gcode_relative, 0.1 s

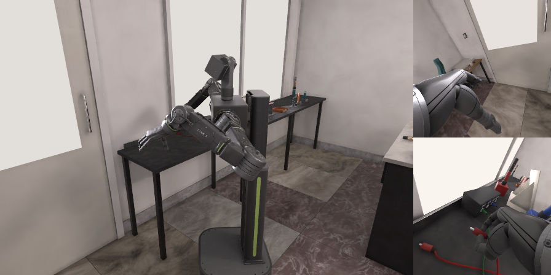R 276 -769 108, 26 -23 -94, -61 -79 3, 2, tips 15 30 90, 15 49 92, 5 38 52, -8 37 46, -18 36 42. L 379 351 350, 17 -31 -94, -98 -12 -14, 81, tips 13 10 103, 18 -89 104, 3 -90 105, -11 -90 102, -24 -88 86. Base. Camera 190 1330 743, -2 -94 -34, -100 3 -1

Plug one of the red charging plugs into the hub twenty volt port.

T1 G91 G1 X0.0 Y0.0 Z0.0 A0.0 B0.0 C0.0 S0.0
M100 (base) -20.5 -17.9 1.5
